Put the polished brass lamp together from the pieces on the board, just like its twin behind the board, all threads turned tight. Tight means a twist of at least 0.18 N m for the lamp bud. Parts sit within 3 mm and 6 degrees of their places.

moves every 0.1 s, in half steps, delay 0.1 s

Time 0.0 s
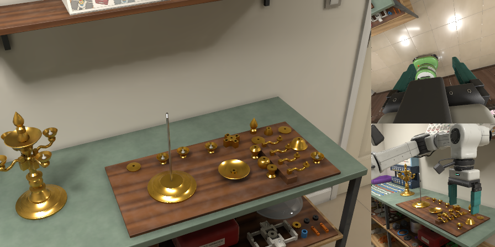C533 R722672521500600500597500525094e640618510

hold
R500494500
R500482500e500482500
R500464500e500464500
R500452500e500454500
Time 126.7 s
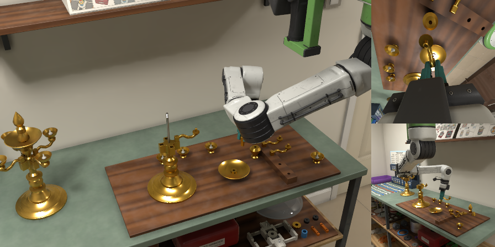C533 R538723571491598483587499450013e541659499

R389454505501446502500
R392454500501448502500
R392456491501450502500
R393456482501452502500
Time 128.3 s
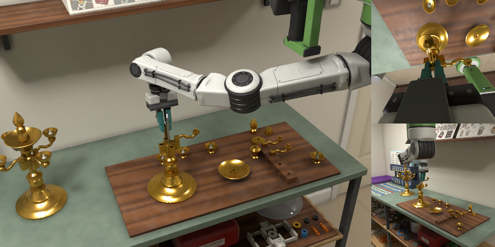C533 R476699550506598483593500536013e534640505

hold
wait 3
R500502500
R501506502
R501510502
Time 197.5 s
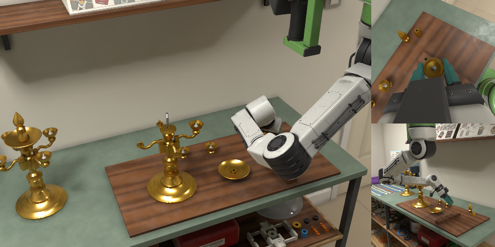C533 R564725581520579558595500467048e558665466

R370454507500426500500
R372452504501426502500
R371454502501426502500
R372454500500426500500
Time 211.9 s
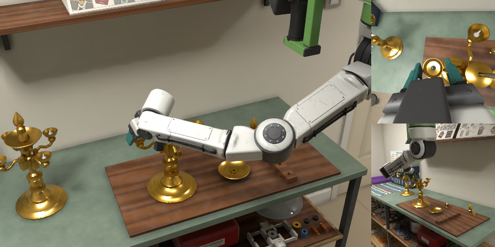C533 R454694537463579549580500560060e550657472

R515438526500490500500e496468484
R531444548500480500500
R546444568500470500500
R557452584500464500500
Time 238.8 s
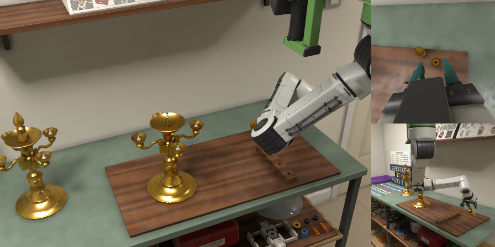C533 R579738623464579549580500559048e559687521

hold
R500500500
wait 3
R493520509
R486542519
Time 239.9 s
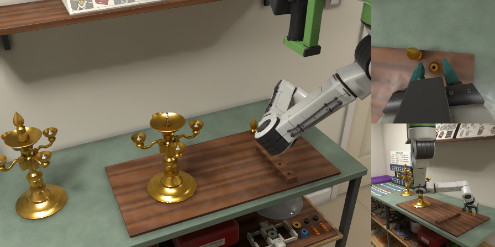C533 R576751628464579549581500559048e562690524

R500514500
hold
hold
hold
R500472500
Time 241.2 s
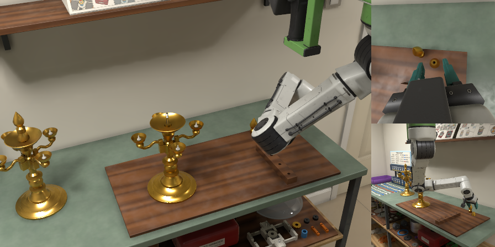C533 R579738623464579550581500559048e559687521

hold
hold
R501500502501484502500
R503500501500468500500
R505502502500464500500
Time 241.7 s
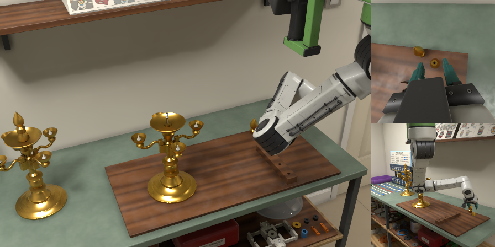C533 R579738624458579545574500568048e562690524

R500504504500468500500
R491524510500480500500
R482544514
R480556515e507504506
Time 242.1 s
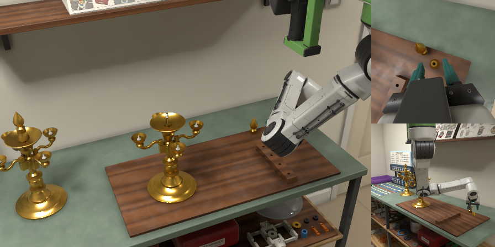C533 R577743626452579538562500578048e568694528

R486558512e506504504
R492546506
R498530501
R500512500
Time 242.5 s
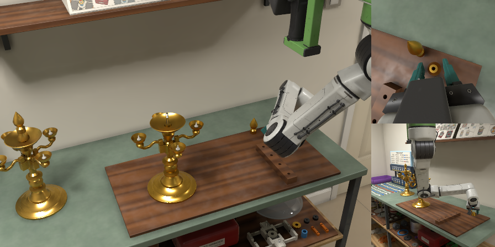C533 R575753627452579538562500578048e570696528

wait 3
R500500500500500500460
R500500500500500500460
R500500500500500500460
hold
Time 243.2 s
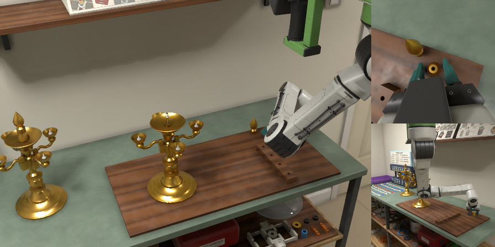C533 R575754627452579538562500578043e570696528

R500498500500500500461
hold
R500492500
R500478500
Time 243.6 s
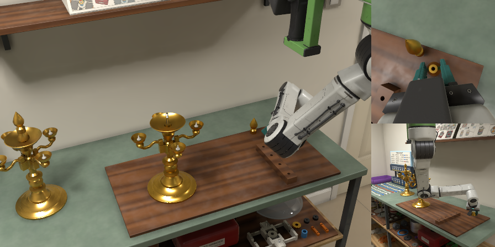C533 R575754627452579538562500578036e570696528

R496454495
R488422488500502500500
R469406474500504500500e454466474
R447410457500508500500e442456450
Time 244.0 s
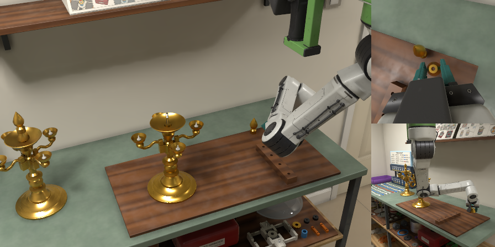C533 R573742626453579539563500577036e564692526

R428422443500510500500e443450426
R420430434498512501500e448446411
R419432432498514501500e453440405
R419434430500512500500e459436402
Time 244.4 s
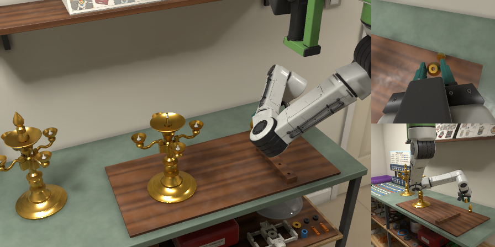C533 R559725613456579542569500572036e553680508

R417434431500512500500
R418434433500512500500
R418434433500512500500
R419434432500514500500e492424408
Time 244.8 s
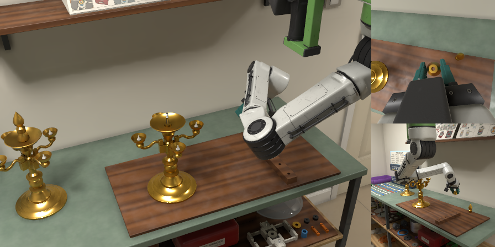C533 R541711599460579546575500566036e548666488

R419436430500514500500e498422412
R417436431500512500500e506426415
R417436431500512500500e512432426
R417436431500512500500e517438432
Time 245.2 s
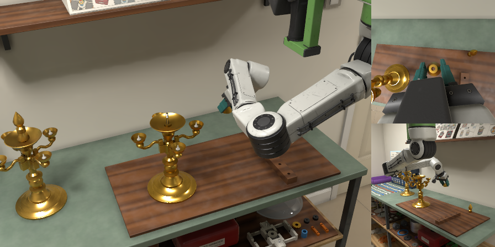C533 R524698584464579550581500558036e548650470

R417440431502512499500e521450441
R414442430502514499500e521460452
R413444428501514502500e521472461
R415448427501514502500e516480471
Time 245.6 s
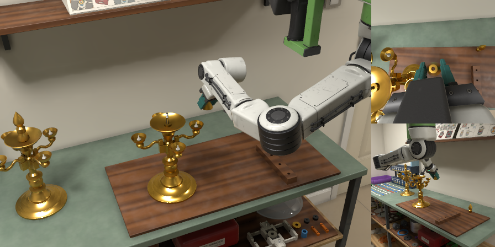C533 R506685569470579553587500550036e552641460

R415452427500514500500e510488483
R413454428500514500500e505492491
R419460432501512502500e498494501
R432468442501510502500e492494508
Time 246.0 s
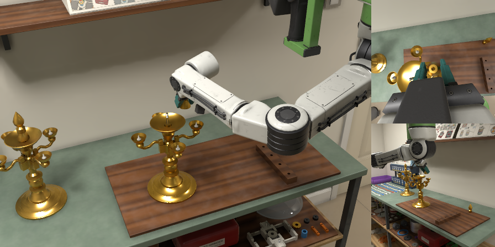C533 R487675554475579556591500541036e554639458

R450480458500508500500e492492508
R471490477e494496507
R487498490
R496500495
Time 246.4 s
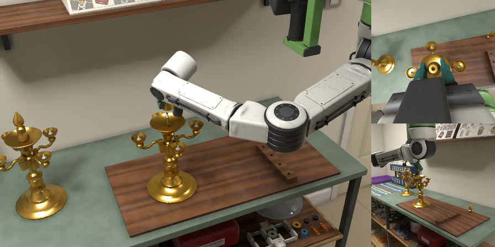C533 R478671546478579558593499536036e552638459

hold
hold
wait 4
R503502501
R503506501
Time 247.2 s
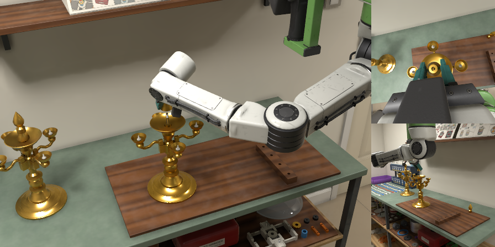C533 R478672546478579558593500537036e553639459

R500510500
R500510500
R502510499
R502510499
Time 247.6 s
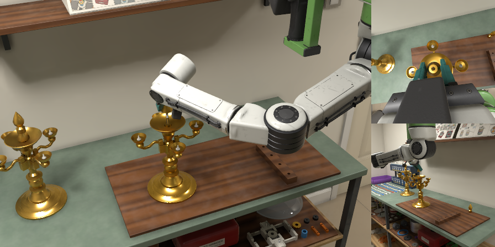C533 R478674546478579558593500537036e553640459

R500510500501500502500
R500510500
R500510500
R500510500
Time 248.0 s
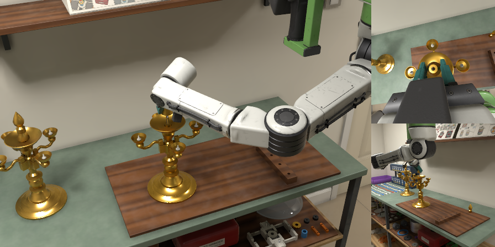C533 R478676546477578558593500537036e553642459

R500510500
R502510499
R502510499
R500510500
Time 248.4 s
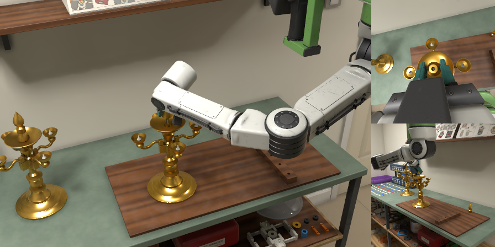C533 R478679546477578558593500537036e554644459

R500510500
R500508500
R502504499
hold
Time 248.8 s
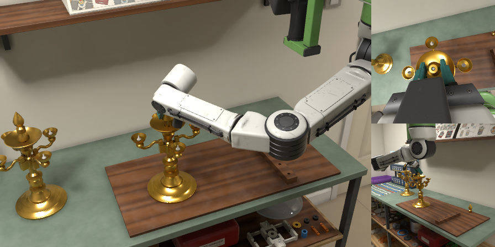C533 R478681546477578558593500537036e554645459

hold
R500512500
R500526500e501508502
R500526500
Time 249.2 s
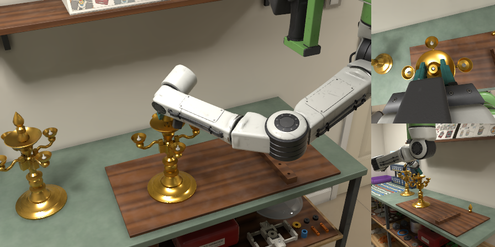C533 R478683546477578558593500537036e554646459

R500514500
R502506499
hold
hold
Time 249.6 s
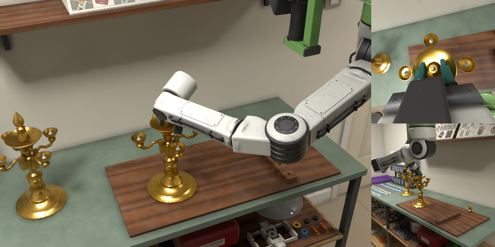C533 R478686546477578558593500537036e555647459

R500500500500500500511
hold
hold
hold
hold
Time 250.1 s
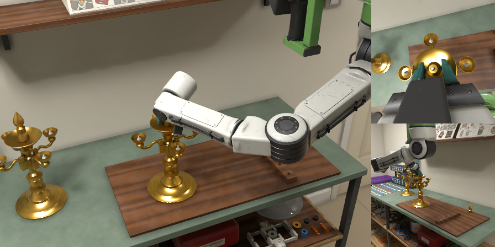C533 R478686546477578558593500537047e555647459

hold
R504488490
R512466471
R519446453
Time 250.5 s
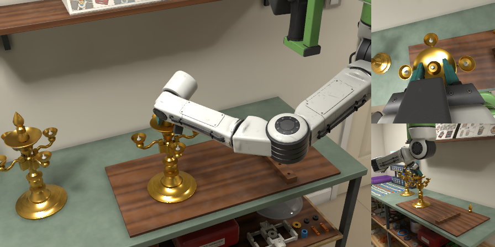C533 R479683543477578558593500537047e556646457

R522438445
R526450459e521472467
R530472488497502497500
R541498524492504497500
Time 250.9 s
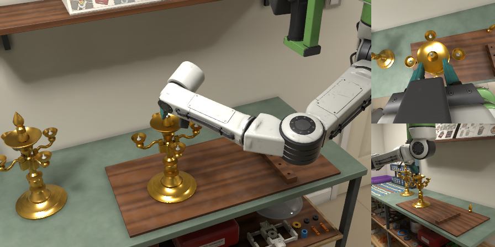C533 R484673536477579557593500536047e560640450

R554518556488506496500
R566528574484506494500e474480522
R570536584484506494500e466476532
R572540589484508494500e459480543
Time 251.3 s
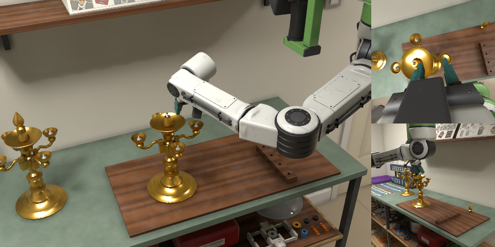C533 R497679550483585550595500533047e556637454

R574544588482508494500e455486553
R572548585482508494500e454488561
R570552584484508494500e453492569
R567554582485506495500
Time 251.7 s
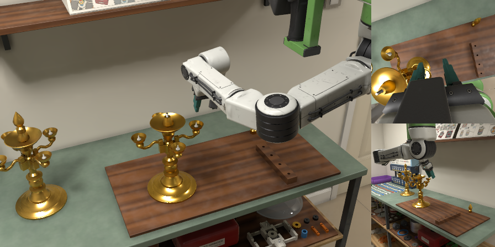C533 R512689568489591540596500527047e546634467

R569556582483506496500
R569558582483506496500
R566560581485506495500
R566560579485508495500e470512604
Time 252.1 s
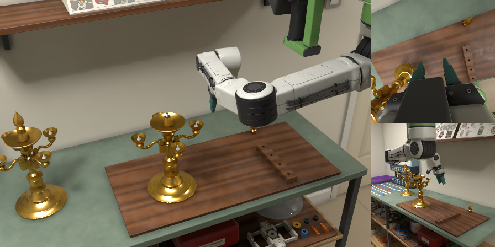C533 R527701586493595529597500523047e538637487

R566560579483508496500e476514612
R566562579484506498500e484522617
R565564577486506497500e495530617
R564566575486506497500
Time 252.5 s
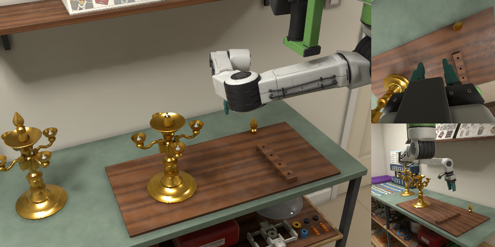C533 R541715602497598518598500518047e534641511

R562566576486506497500
R562568576484506498500
R561568574484506498500
R556562567487506499500e536530606
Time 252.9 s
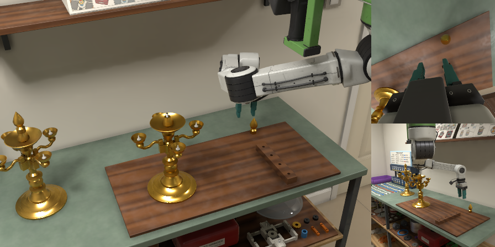C533 R554730618499600506599500514047e539650536

R545552555491504499500e534520586
R531536539494504500500e528518557
R518520523496502500500e518512533
R510508509
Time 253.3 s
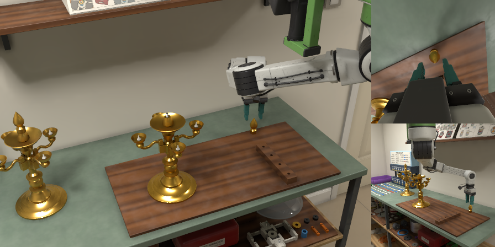C533 R561738627500600500599500511047e545654550

R503502503
hold
R500498500
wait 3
R500522500500500500496
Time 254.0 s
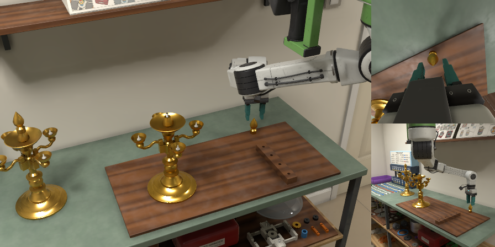C533 R562739628500600500599500511047e545654551

R500546500
R500560500
R500560500
R500548500
